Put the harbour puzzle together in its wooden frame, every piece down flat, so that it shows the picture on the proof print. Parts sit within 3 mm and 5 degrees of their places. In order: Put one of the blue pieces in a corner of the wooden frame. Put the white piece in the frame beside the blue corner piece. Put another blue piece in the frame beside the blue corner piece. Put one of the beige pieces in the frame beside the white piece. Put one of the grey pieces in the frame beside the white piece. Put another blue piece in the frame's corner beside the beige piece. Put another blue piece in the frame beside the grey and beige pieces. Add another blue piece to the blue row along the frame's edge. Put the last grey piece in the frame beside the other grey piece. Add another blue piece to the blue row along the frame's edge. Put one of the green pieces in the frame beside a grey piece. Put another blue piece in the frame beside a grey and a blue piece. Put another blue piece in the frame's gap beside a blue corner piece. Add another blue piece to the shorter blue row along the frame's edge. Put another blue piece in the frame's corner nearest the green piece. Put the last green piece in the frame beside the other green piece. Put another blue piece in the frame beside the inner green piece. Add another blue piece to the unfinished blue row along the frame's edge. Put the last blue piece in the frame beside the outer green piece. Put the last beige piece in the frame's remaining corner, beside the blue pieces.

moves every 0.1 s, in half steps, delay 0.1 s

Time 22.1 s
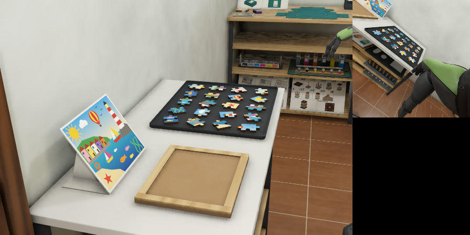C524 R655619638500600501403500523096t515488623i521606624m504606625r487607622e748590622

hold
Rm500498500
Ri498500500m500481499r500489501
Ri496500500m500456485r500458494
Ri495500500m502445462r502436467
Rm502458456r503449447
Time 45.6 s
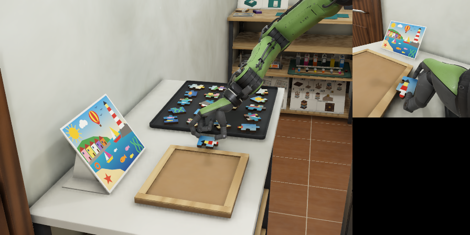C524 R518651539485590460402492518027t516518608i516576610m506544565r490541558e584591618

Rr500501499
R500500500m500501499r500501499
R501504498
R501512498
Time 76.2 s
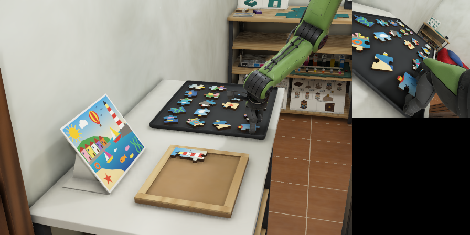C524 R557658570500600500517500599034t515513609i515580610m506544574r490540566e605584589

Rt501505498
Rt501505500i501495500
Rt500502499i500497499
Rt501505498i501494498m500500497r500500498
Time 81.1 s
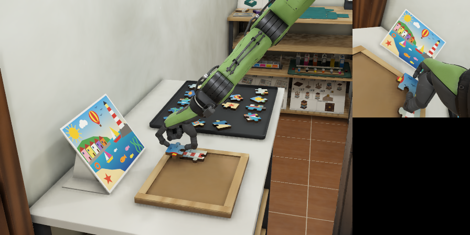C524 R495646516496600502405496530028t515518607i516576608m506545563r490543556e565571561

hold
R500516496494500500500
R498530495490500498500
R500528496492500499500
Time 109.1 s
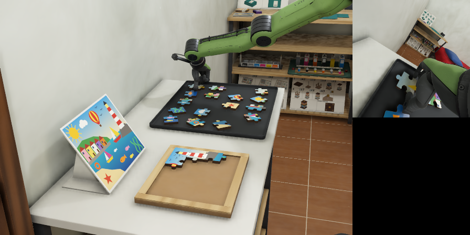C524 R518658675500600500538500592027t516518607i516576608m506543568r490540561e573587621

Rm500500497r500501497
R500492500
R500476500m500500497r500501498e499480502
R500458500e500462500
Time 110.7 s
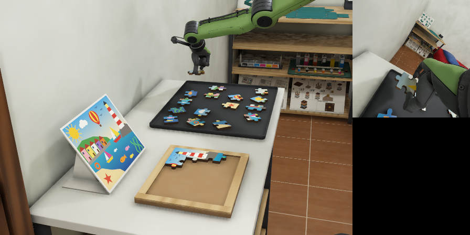C524 R518641675500600500538500592028t516518607i516576608m506544563r490543556e574570622

R503514419498528499500
R504516406498532499500
R505514396498534499500
R508512391499534497500
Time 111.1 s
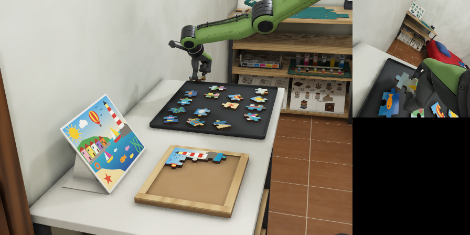C524 R519644656500600499558501581028t516518607i516576608m506544563r490543556e572575613

R509510389501534498500
R510508390503532497500
R511506399503528497500
R510504411503524497500
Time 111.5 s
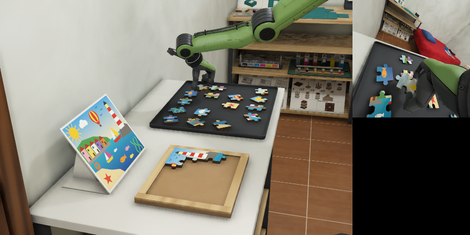C524 R521646635501600500575500566028t516518607i516576608m506544563r490543556e572579605

R508502428503518499500
R505500446503514499500
R503500471
R501500492
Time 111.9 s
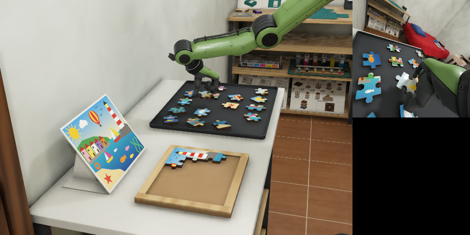C524 R523646618502600503584497554028t516518607i516576608m506544563r490543556e571582597

hold
hold
hold
B500500506
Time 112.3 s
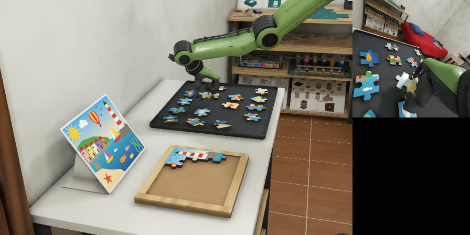C524 R523646618502600502584497554028t516518607i516576608m506544563r490543556e571582597

B500500517
B500500530
R500500496 B500500541
B500500552
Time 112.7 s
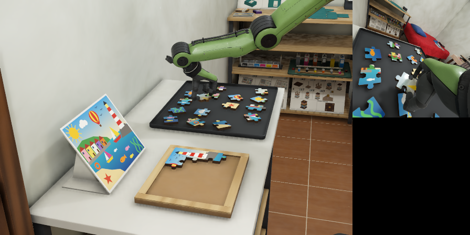C524 R518646609502600502581497559028t516518607i516576608m506544563r490543556e567582589

B500500560
R501498498 B500500567
B500500572
R501500498 B500500575
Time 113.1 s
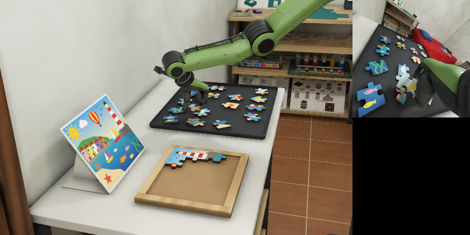C524 R510646584501600503570497571028t516518607i516576608m506544563r490543556e561582575

R501500498 B500500575
B500500575
B500500572
B500500567
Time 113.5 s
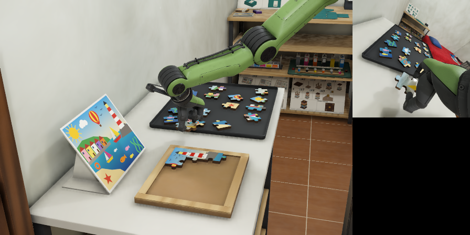C524 R505646543501600503550497587028t516518607i516576608m506544563r490543556e557582545

B500500559
B500500550
R499500502 B500500540
B500500529
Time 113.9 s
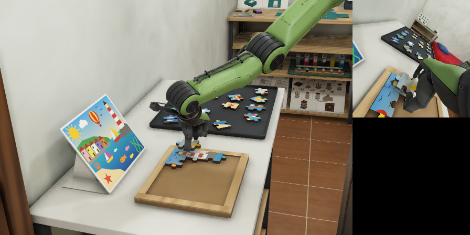C524 R507646516500600503534497594028t516518607i516576608m506544563r490543556e558582528

B500500517
R497500503
hold
hold
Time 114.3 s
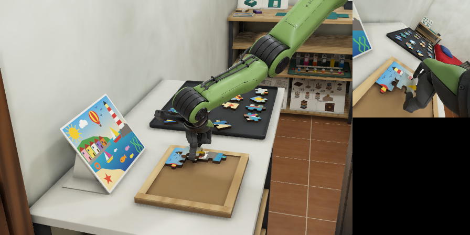C524 R508646510500600503530497595028t516518607i516576608m506544563r490543556e559582525

hold
hold
R504514495498500504500
R506526491497500507500
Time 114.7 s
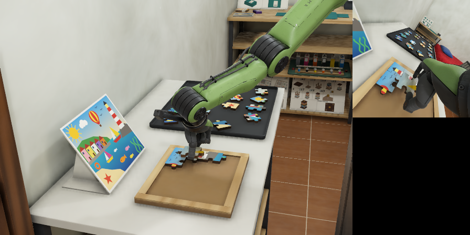C524 R508647510500600503530497595028t516518607i516576608m506544563r490543556e559582525

R505524493495500507500
R502516496
R500510500
R498508499
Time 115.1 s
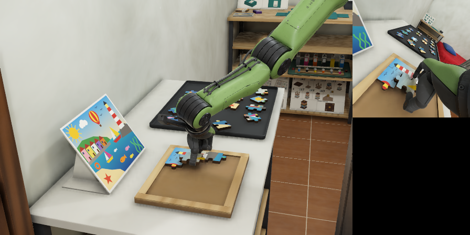C524 R509651509496600501530500595028t516518607i516576608m506544563r490543556e560584525

R498506499
R500504500
R501504498
R501504498
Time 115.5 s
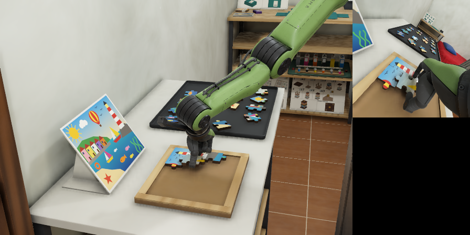C524 R509653509496600500530501595028t516518607i516576608m506544563r490543556e560583524

R500504500500498500500
R499504502
R501504503
R500502500500500500500
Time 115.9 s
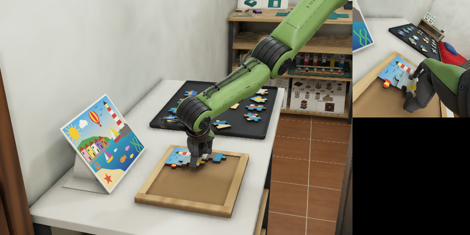C524 R509654509496600500529501596028t516518607i516576608m506544563r490543556e560583524

hold
hold
hold
hold
Rt500509496i501492498
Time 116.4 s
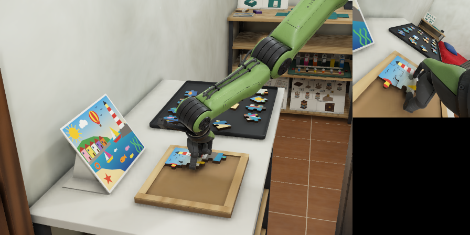C524 R509654509496600500529501596028t516518607i516576608m506544563r490543556e560583524

R501500498
hold
hold
hold
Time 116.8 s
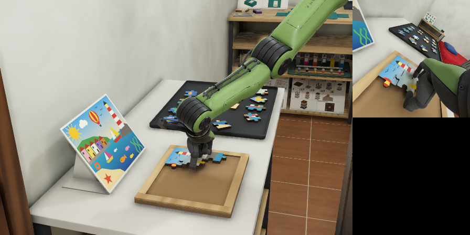C524 R509654508496600499529502596026t516520606i516578609m506544563r490543556e560583524

Rt500505498i501492498
Rt500502499i500497499
Rt500499500i500501501
Ri500501502
hold
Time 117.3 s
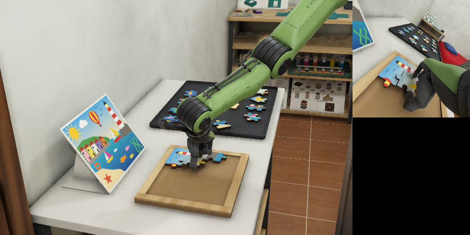C524 R509654509496600500529502596027t516519606i516578609m506544563r490543556e560583524

hold
hold
Ri499502501
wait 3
Ri499502501
R501500498i499503501
R501490498
R498480499
